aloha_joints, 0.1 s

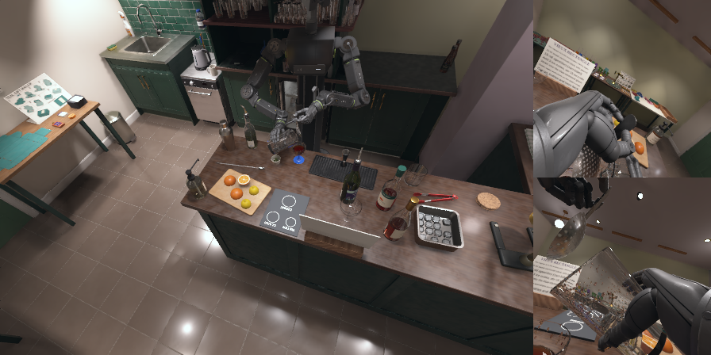R joints 39 36 -70 100 -50 -59 124, 616 -108 164, 83 26 -50, 56 -33 76, 81, tips 12 -10 103, 18 90 103, 3 90 106, -10 89 103, -23 88 85. L joints 43 22 -40 104 33 -44 94, 601 -34 322, 19 -94 -27, -98 -20 -1, 8, tips 15 -24 90, 15 -53 91, 5 -37 57, -8 -35 51, -18 -34 46. Torso joints 925. Base. Camera 1604 98 1141, -59 -19 -79, -19 98 -10
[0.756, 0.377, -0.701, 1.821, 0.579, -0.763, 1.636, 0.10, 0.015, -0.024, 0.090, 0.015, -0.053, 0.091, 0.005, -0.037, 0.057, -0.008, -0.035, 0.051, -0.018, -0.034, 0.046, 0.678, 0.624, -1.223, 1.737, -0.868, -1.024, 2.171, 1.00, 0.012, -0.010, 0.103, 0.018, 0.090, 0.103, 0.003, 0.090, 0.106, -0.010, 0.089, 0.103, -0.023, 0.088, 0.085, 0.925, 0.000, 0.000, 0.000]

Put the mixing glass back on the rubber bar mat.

[0.804, 0.390, -0.689, 1.846, 0.616, -0.832, 1.642, 0.00, 0.015, -0.027, 0.089, 0.016, -0.049, 0.090, 0.005, -0.037, 0.056, -0.008, -0.034, 0.050, -0.017, -0.034, 0.045, 0.652, 0.617, -1.189, 1.741, -0.850, -1.012, 2.254, 0.89, 0.009, 0.027, 0.103, 0.017, 0.062, 0.107, 0.004, 0.072, 0.107, -0.009, 0.077, 0.105, -0.023, 0.088, 0.085, 0.925, 0.000, 0.000, 0.000]
